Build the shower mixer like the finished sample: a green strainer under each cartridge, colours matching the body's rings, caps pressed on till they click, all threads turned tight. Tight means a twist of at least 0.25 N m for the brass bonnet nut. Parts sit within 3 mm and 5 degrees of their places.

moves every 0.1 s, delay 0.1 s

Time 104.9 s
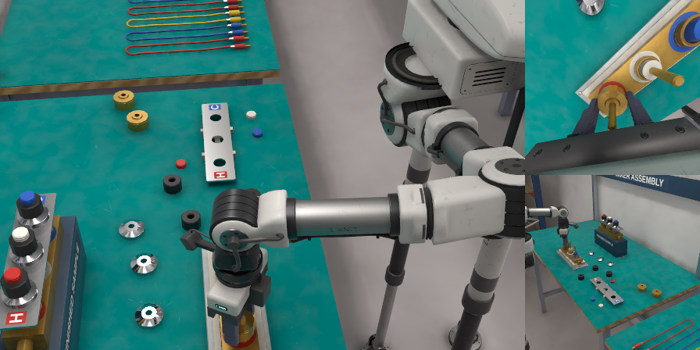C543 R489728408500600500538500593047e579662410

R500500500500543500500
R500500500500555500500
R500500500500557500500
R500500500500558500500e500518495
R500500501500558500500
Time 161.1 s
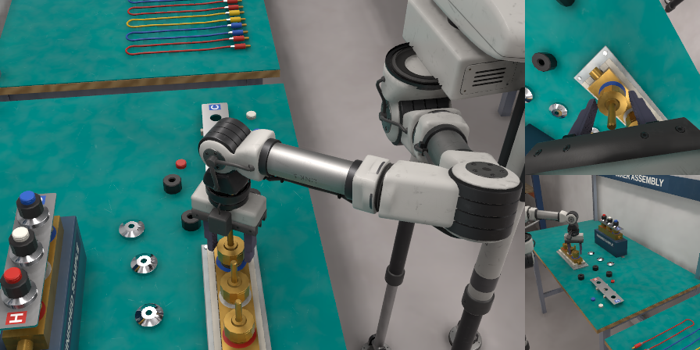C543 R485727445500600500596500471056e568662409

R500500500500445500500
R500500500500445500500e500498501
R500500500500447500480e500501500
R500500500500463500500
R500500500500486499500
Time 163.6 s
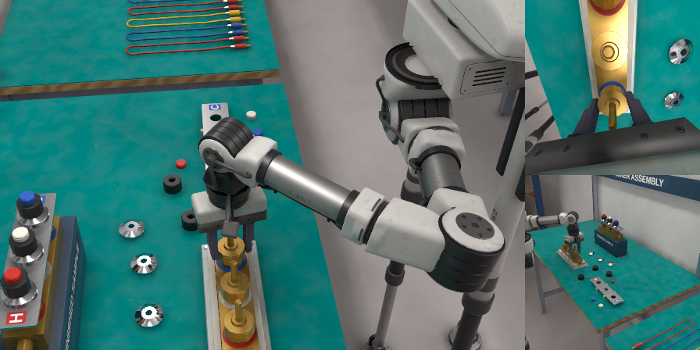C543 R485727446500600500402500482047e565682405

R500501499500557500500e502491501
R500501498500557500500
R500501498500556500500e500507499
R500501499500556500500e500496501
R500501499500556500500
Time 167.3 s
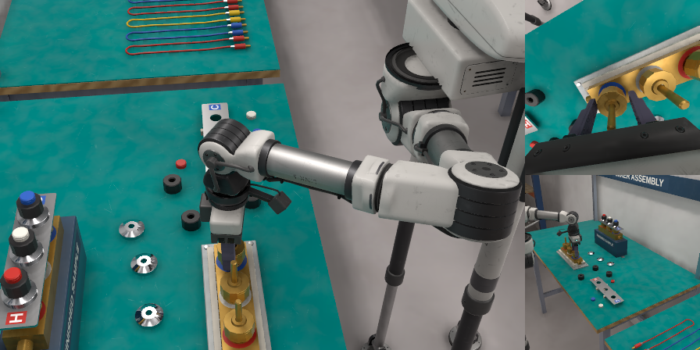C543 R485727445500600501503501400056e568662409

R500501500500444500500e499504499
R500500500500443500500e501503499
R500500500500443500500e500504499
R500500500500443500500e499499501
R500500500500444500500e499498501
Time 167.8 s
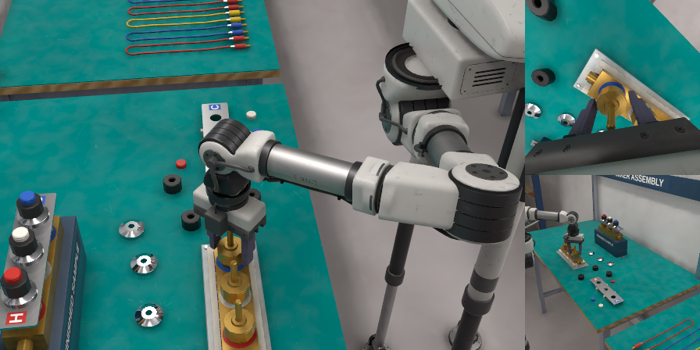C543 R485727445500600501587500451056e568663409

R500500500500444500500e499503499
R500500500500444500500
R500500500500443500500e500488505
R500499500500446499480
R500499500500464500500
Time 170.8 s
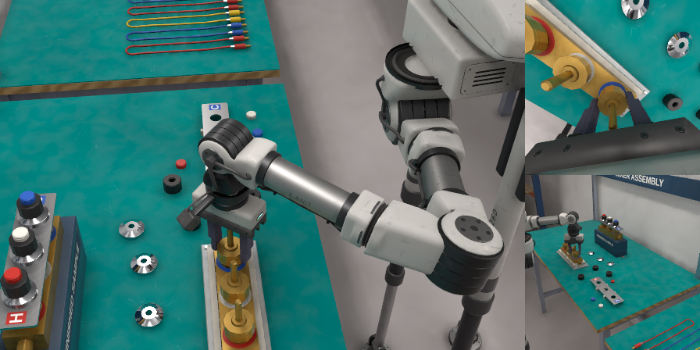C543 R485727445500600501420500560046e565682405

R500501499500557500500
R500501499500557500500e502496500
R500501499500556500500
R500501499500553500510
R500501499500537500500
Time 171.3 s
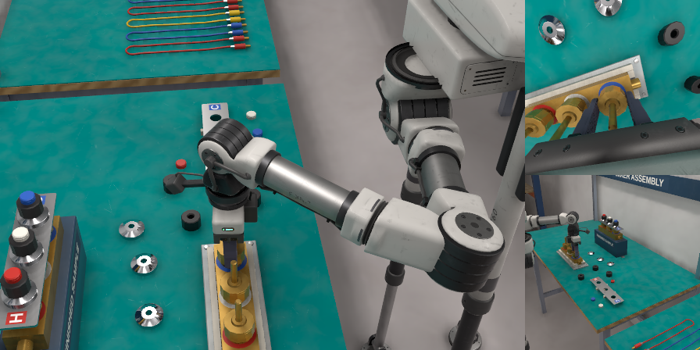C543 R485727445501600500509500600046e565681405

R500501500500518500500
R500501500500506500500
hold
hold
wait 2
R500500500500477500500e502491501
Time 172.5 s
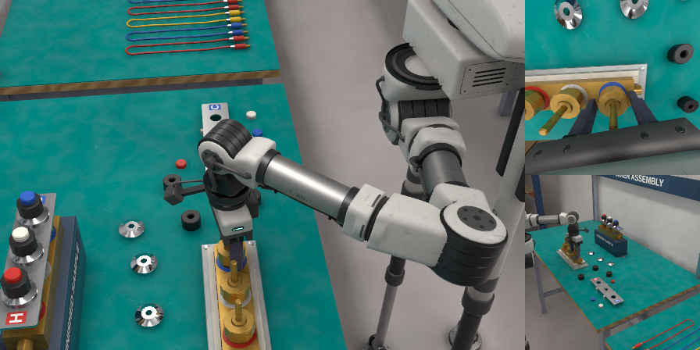C543 R485728445500600500463500593056e566678405

R500500500500443500500
R500500500499444500500
R500500500500444500500
R500499500500443500500
R500500499500443500500
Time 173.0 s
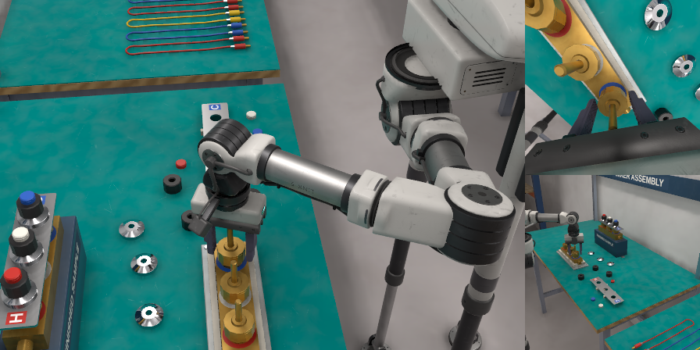C543 R485728445500600500401500516056e567670407

R500500500500444500500
R500500500500444500500e502489503
R500500500500444500500e501496501
R500500500500443500500e500497501
R500500500500443500500e501503499
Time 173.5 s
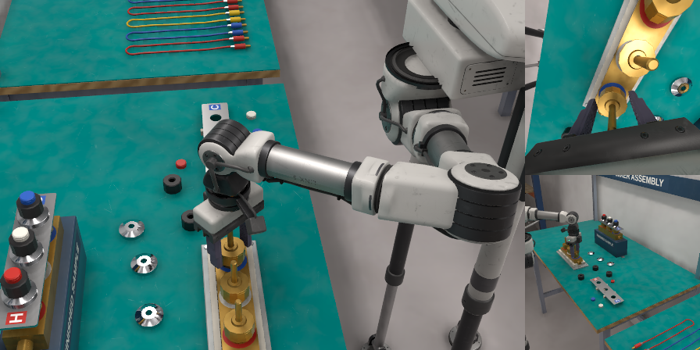C543 R485728445500600501436501423056e568663409

R500500500499444500500
R500500500499444500500e499504499
R500499500500443500500
R500500500500443500500e500503499
R500500500500444500500e499503499
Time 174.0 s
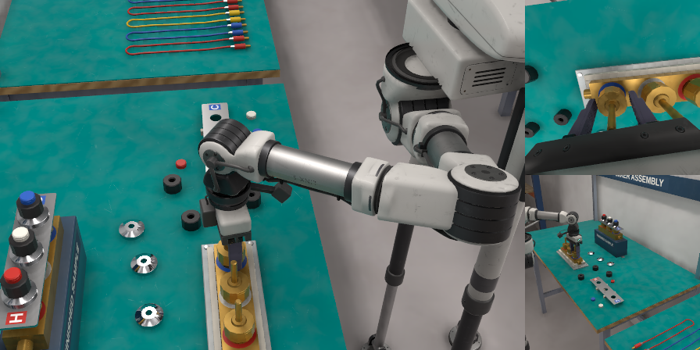C543 R485728445500600501533500406056e568663409

R500500501500444500500
R500500500500443500500e500500500
R500500500500443500500e500501500
R499500500500444500500e499503499
R500500500500444500500e499501500
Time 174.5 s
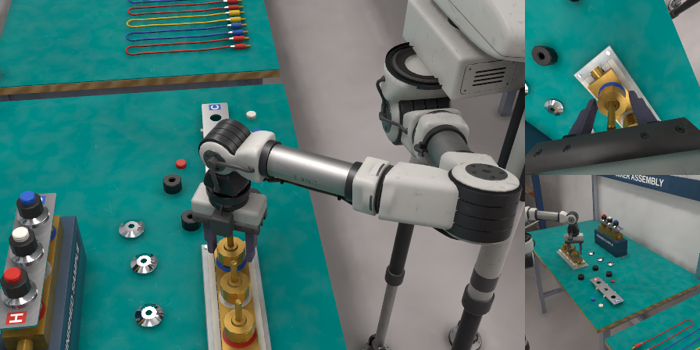C543 R485728445500600501598500480056e568663409

R500500500500444500500
R500500500500447500480
R500500500500463500500e500488505
R500500500500485500500
R500500500500517500500
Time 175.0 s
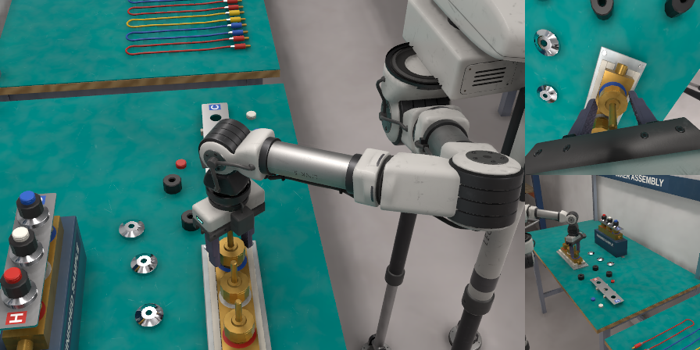C543 R485728445500600500576500565056e568659411

R500500500500543500500
R500500500500555500500
R500501500500557500500e497522493
R500501500500558500500
R500501500500558500500
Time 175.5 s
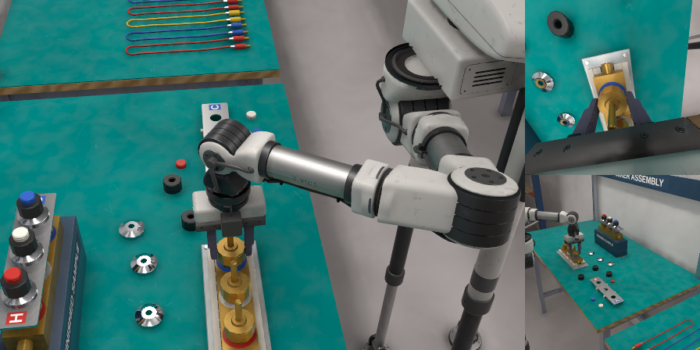C543 R485728445500600501600500503047e568666408

R500501500500557500500
R500501500500557500500
R501501500500558500500e498519496
R501501500500558500500
R501501500500557500500
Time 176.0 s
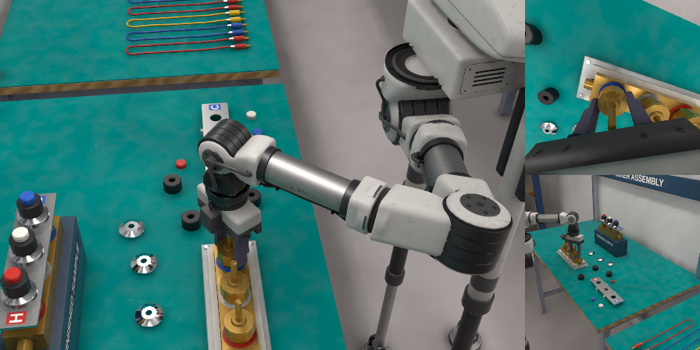C543 R485728445500600500552500415047e566675406

R501501500500557500500
R501501500500558500500
R501501500501558500500
R501501499501557500500e502500500
R501501499500557500500
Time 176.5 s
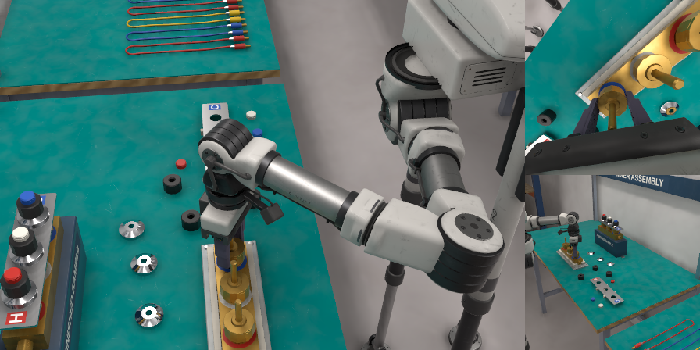C543 R485728445500600500452500412047e565682405

R501501499500557499500
R501501499500558500500e501501500
R501501499500558500500e502493501
R501501499500557500500
R500501499500557500500e499502500
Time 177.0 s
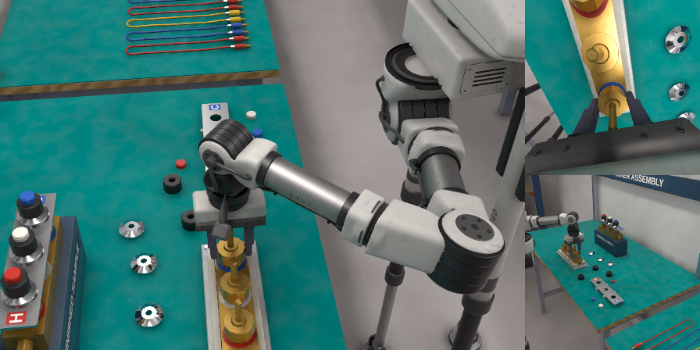C543 R485728445500600501400500498047e565682405

R500501499500555500500e501493501
R500501499500544500500
R500501499500531500500
R500501499500525500500
R500501499500524500500
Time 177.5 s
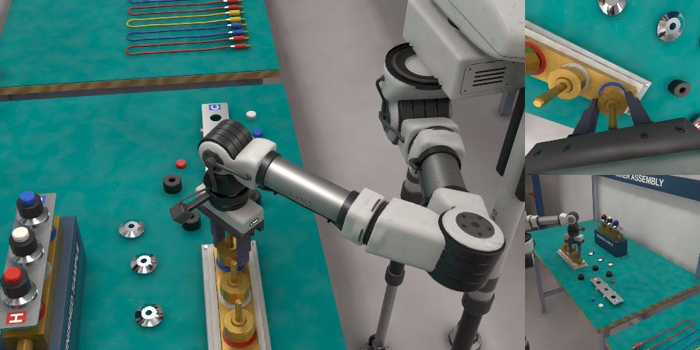C543 R485728445500600501433500574047e565681405

R500501499500524500500
R500501499500524500500
R500501499500524500500
R500501499500524500500e502496500
R501501500500516500500
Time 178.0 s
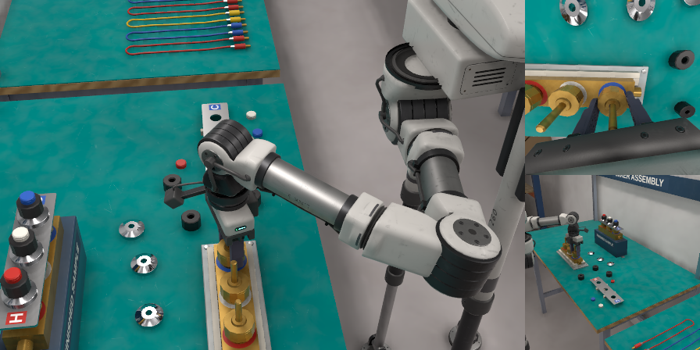C543 R485728445500600500469500595047e564684404

R501500500
hold
hold
R500500499500505500500
R500500499500509500500
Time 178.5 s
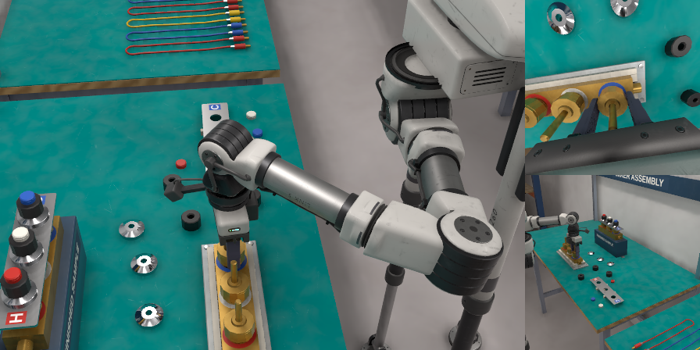C543 R485728445500600500483500598047e565683405

R500500499500508500500
R500500500500505500500
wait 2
R501500499500502500510
R501500499500502500509
hold
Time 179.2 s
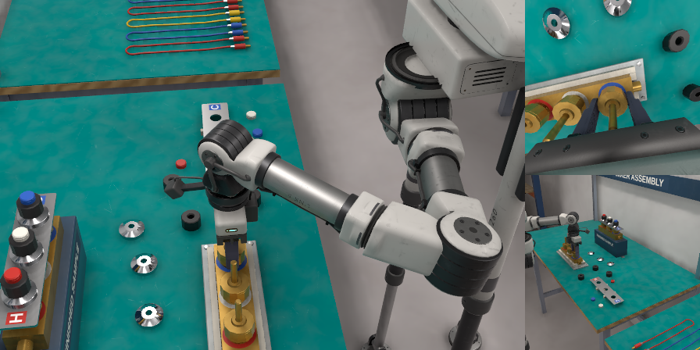C543 R485728445500600500490500599047e565683405

hold
R500500500
hold
hold
hold
R500493500
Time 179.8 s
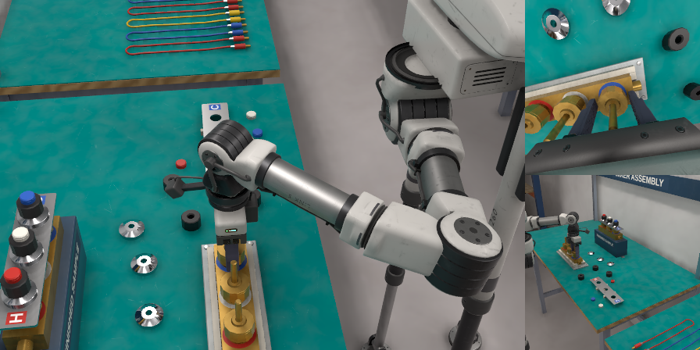C543 R485728445500600500491500600056e565683404

R500485500
R500471501e498480503
R500461504500498500500e501461507
R499459513500493500500e498456509
R497464525500488500522e490462510
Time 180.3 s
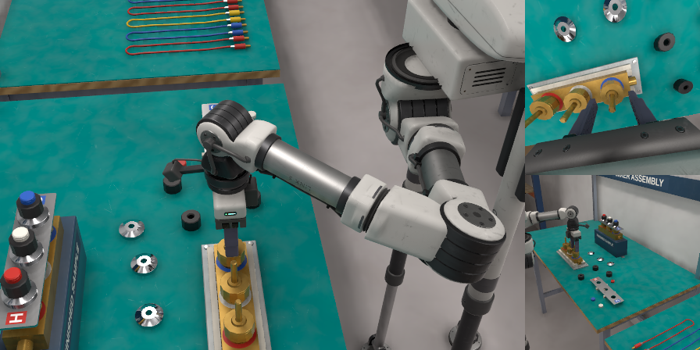C543 R485717446500600500490500600056e564674406

R495475539500481500500
R494486548500476500500
R495496553500474500500e469482510
R495503554501473500500e462493509
R494509554501473500500e456503509
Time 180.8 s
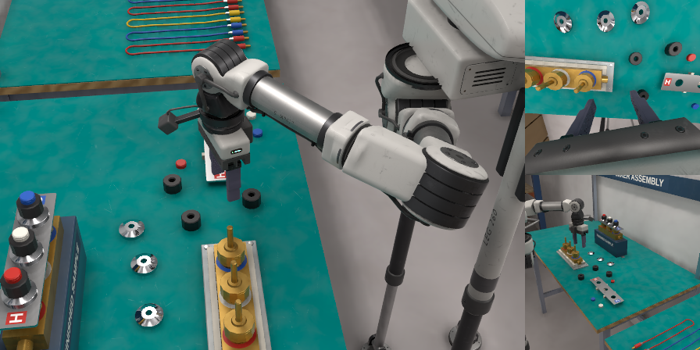C543 R483705466500600500456500590068e554658412

R494512553500473500500e452507511
R494514552500473500500e452505515
R495516552501474500500e453504518
R495518551501474500500e454504522
R495520551500474500500e453506525
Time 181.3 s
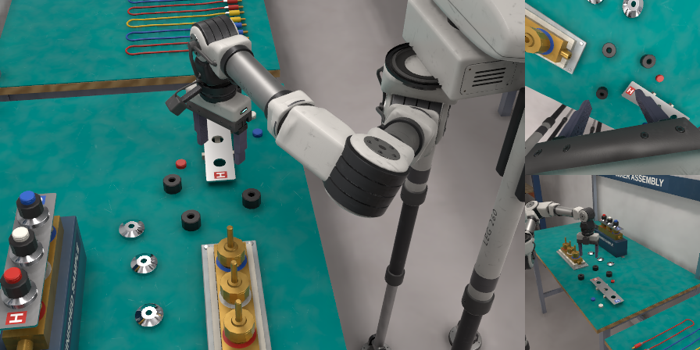C543 R480712494501600500419501559078e529659419

R494521550500474500500e453509528
R494522549500475501500e458504531
R495524548500476501500e460508533
R496526546501477500500e461515535
R496526541501479500500e468513531
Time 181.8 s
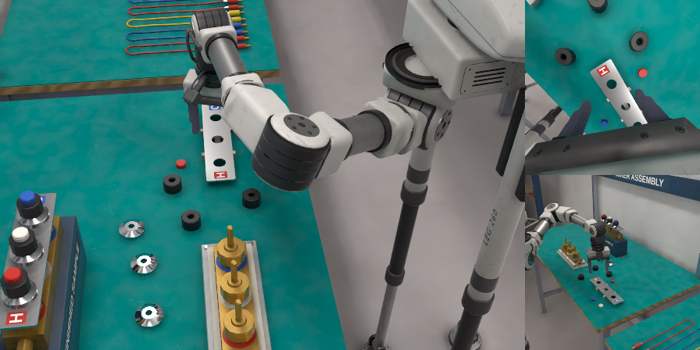C543 R477723520500600499401500517078e505662435

R496524532500483500500
R498518520500489501500
R499512510501495501500
R500506504501498500500
R500502501
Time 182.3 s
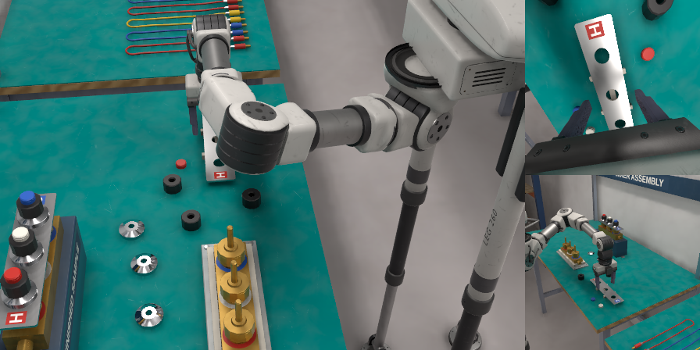C543 R476734535500600500400500491078e494666447

hold
hold
hold
R500504500
R500509500
R500514500
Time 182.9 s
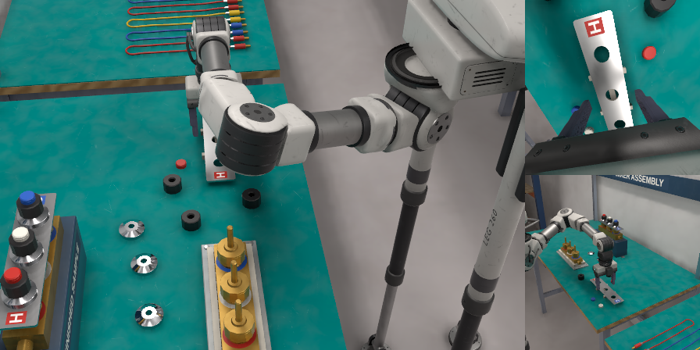C543 R476735535501600500400501491078e493667447

R500516500
R500513500
R500509500
R500505500
hold
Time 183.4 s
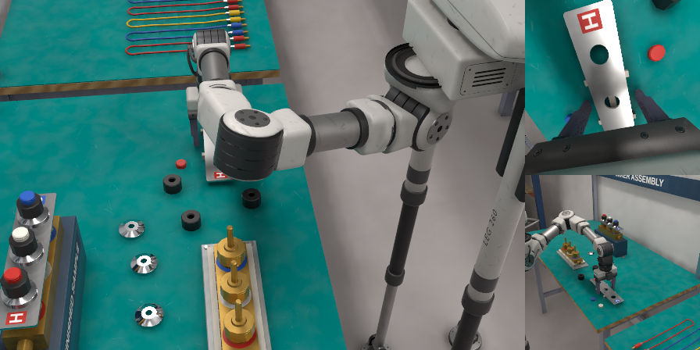C543 R476742535501600500400501491078e492670447

hold
R500499500500500500469
hold
hold
hold
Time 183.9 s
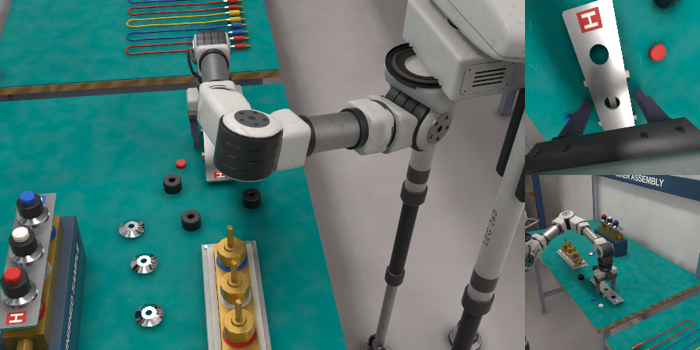C543 R476742535501600501400501491078e492670447

hold
hold
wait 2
R500494499
R500486498
R501473492
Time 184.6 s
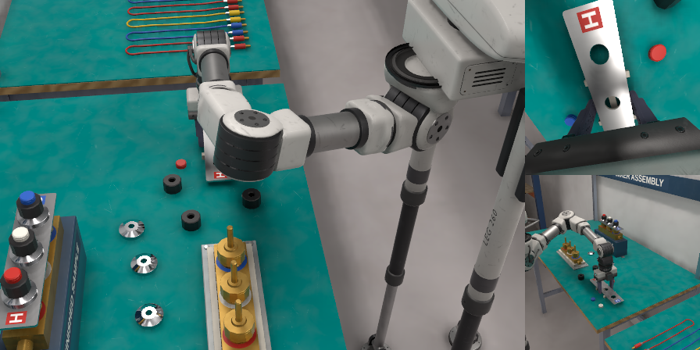C543 R476742535501600500400501491057e492670447

R502463484
R503460474
R504463465
R504468458
R504472454
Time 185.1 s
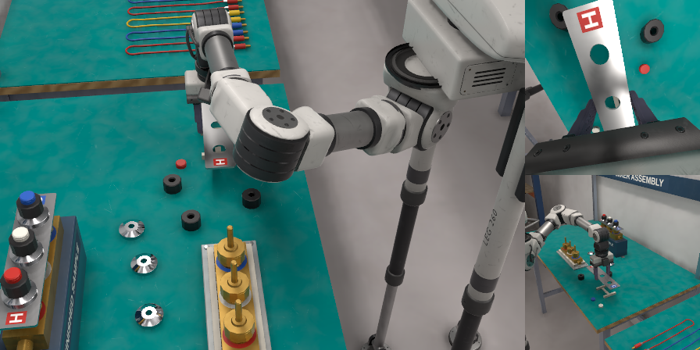C543 R477724525501600501400501491057e502662437

R504477451
R505480450
R505483449
R505485449
R505487448
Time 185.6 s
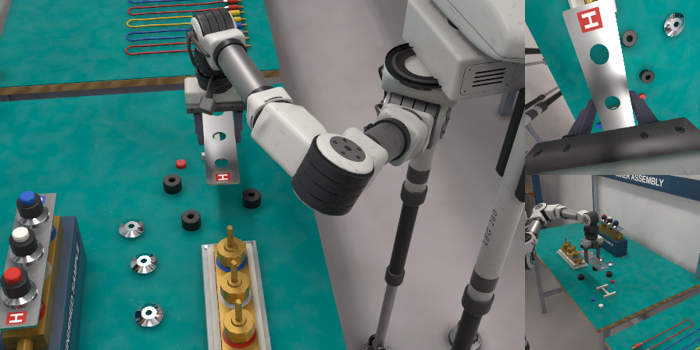C543 R479712499500600501400501491057e524662420

R505488448
R505490447
R505492447e545498487
R505494447e544495491
R505494447e540499493
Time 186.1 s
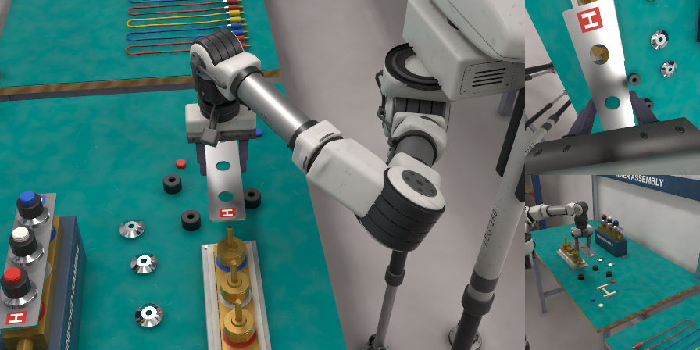C543 R482707471501600501400501491057e546666410

R505496447e540495496
R505498447499499500500e537495498
R506500447e530502498
R505503449e525509497
R504507454e523500500
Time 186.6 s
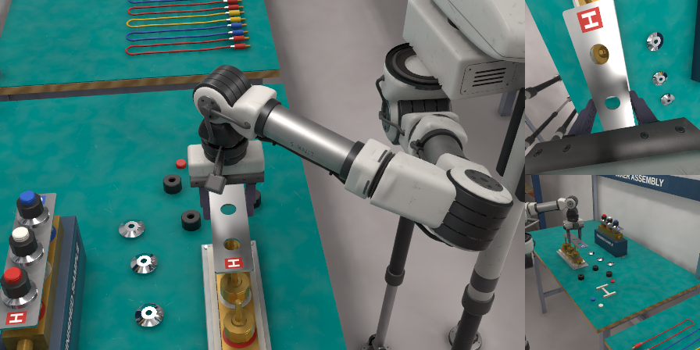C543 R485705443500600500400500490057e566666408

R504510463e519495502
R503510477e512498501
R501509489e504502500
R500505496
hold
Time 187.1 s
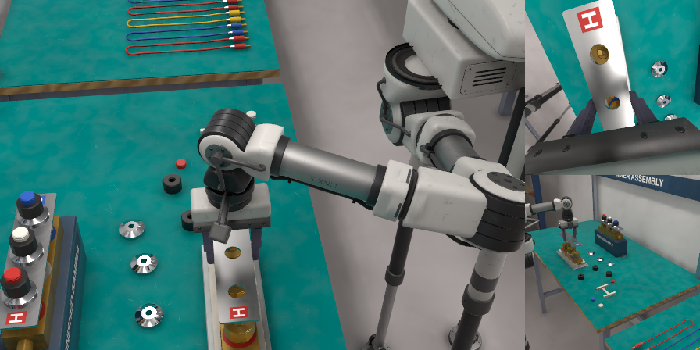C543 R486710427500600500400500490057e573666408

hold
hold
hold
R500506500
R500513500
R500520500
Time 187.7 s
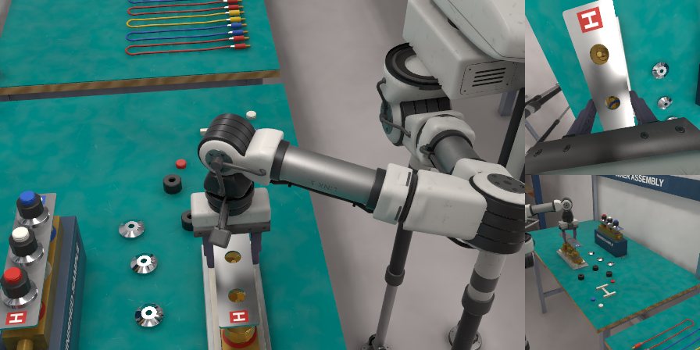C543 R486712427500600500400500490057e574667408

R500524500
R500524500
R500521500
R500515500
R500509500
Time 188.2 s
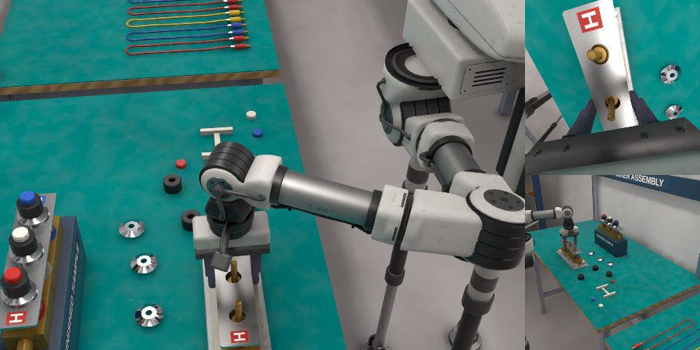C543 R486724427500600500400500490057e574673407

hold
hold
hold
R499501500500500501510
hold
hold
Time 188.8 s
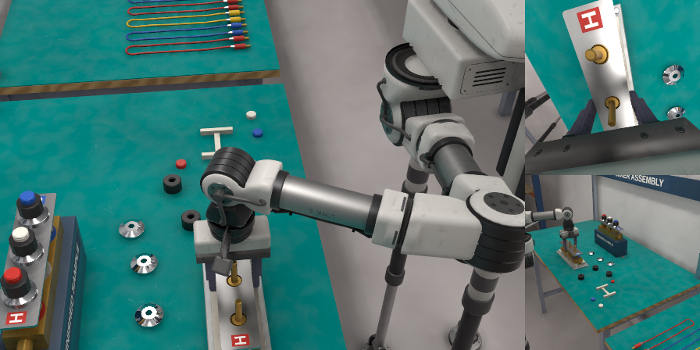C543 R487725427500600500401500490057e574674406

hold
hold
hold
R501496500
R500490500
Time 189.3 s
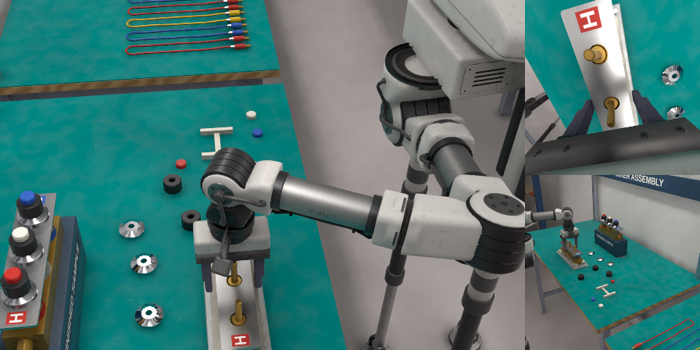C543 R486726427500600500401500490067e574674406

R499480501
R497468503
R491463506
R485466510
R477478515
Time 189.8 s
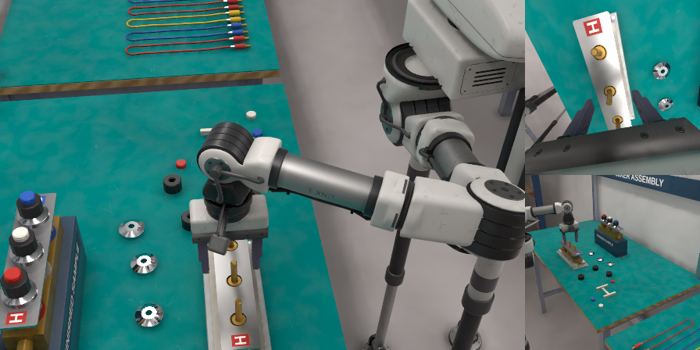C543 R485713428499600500401499490067e572668408

R469493519
R464508522500501500500
R462520524
R463527524
R465532522500500500500
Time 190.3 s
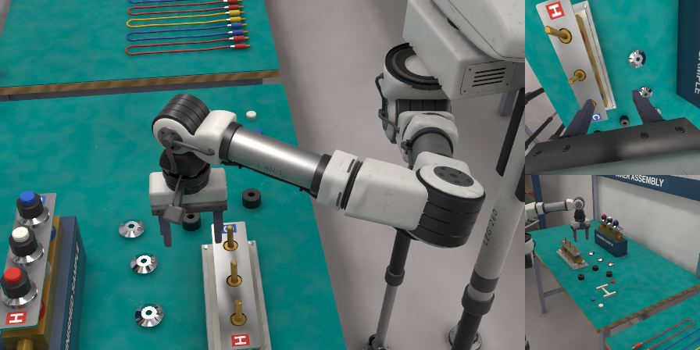C543 R469712438500600500400500491067e554665409

R467535521
R468536520
R471535518
R476531515
R483524512
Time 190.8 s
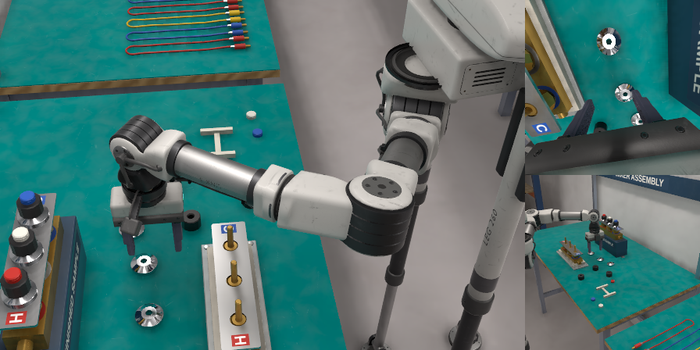C543 R451730449501600500400501491067e534672412

R489516507
R494509504
hold
hold
hold
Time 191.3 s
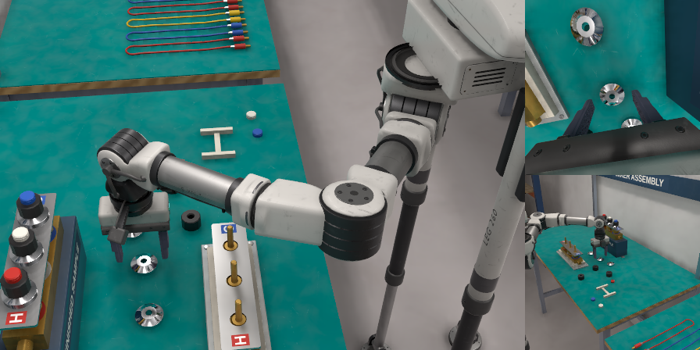C543 R446737453500600501400500491067e528676414

hold
hold
R500506499
R500513499
R500515500
R500513501
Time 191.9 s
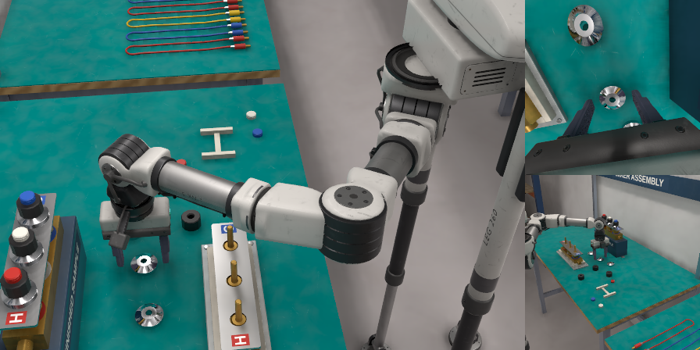C543 R446741452500600501400500491067e528677414

R501508500
hold
R500500500
R500500500500500500469
hold
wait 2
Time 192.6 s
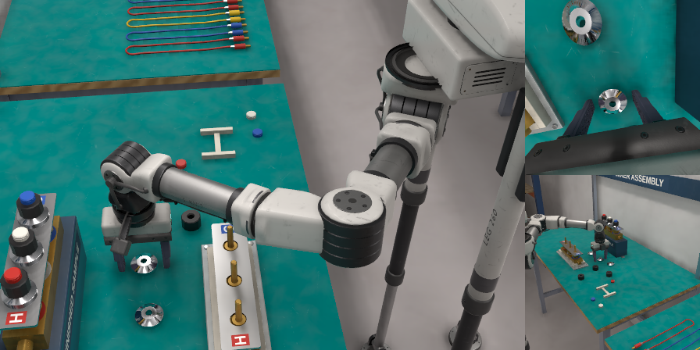C543 R446743452500600501400500491067e528679414

hold
hold
hold
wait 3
R500493500
R500485499
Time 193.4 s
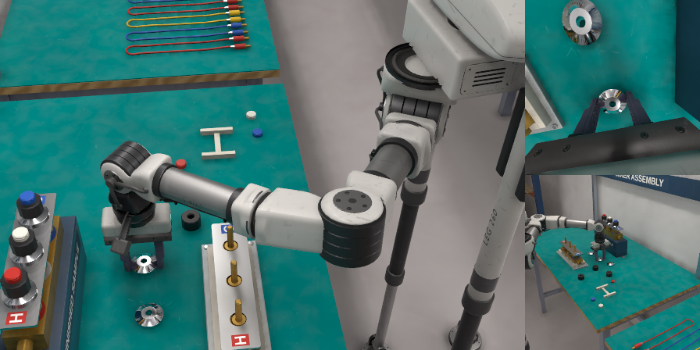C543 R446743452500600501400500491046e528679414

R504473495
R510464490
R518460482
R524462476500501500500
R527465471
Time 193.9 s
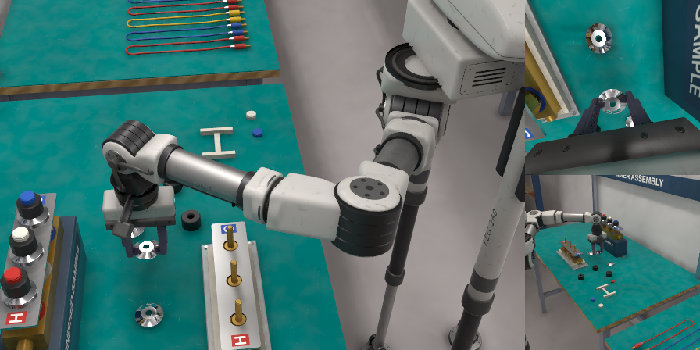C543 R450729448500600500400500491046e534672412

R529468469
R532472467
R533476465
R534478464
R534481464
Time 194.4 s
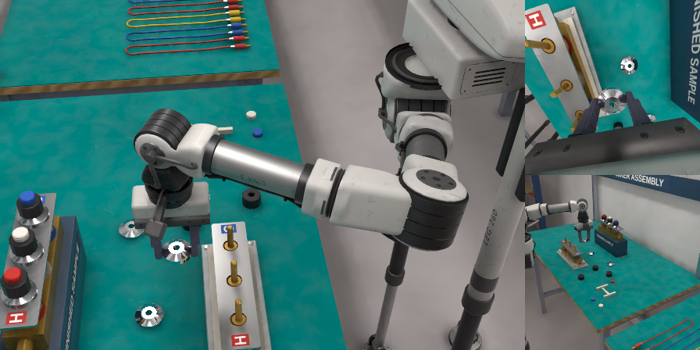C543 R466713431499600500400499492046e553666409

R535484464
R535488464
R531496467
R525503473
R516508483
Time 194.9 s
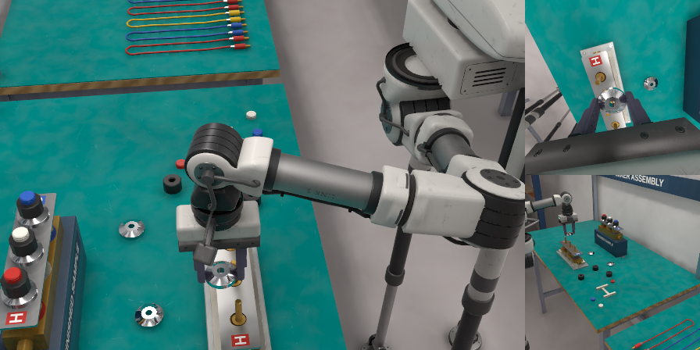C543 R484705413499600500400499492046e573665408

R508509492
R502506497
R500502500500501500500
hold
hold
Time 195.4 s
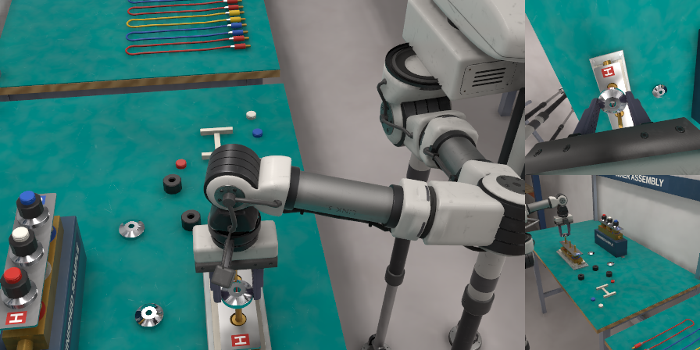C543 R488709408500600500400500492046e577668408

hold
R500504500
R500509500500501500500
R500510500
R500510500
R500513500
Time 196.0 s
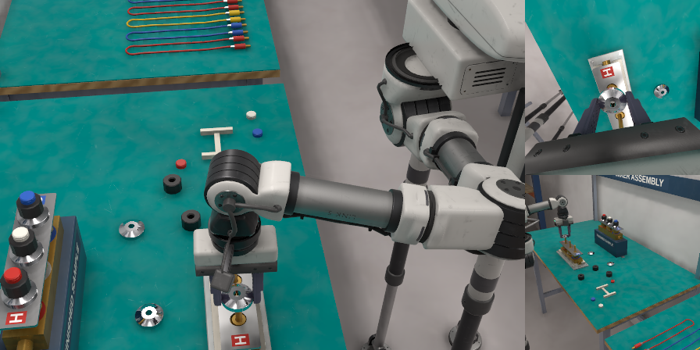C543 R488711408500600500400500493046e577669408

R500519500
R499525500
R499522501
R499514500
R499509500
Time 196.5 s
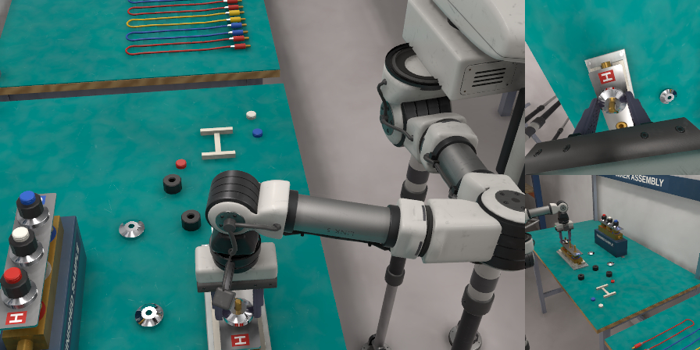C543 R488720408500600500400500493045e578674407

hold
hold
hold
R499500500500500500510
hold
hold
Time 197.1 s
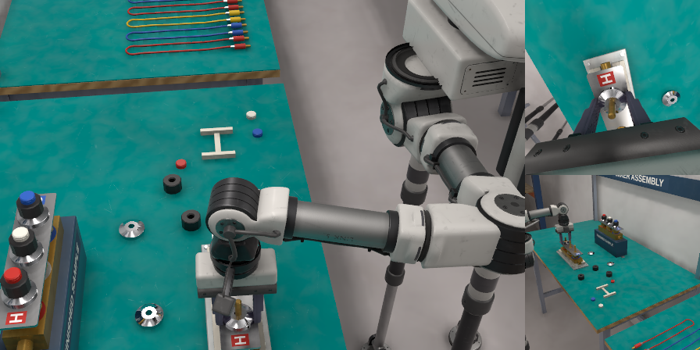C543 R488722408500600500400500493045e578675407

hold
R500497500
R500490500
R497479502
R492469504
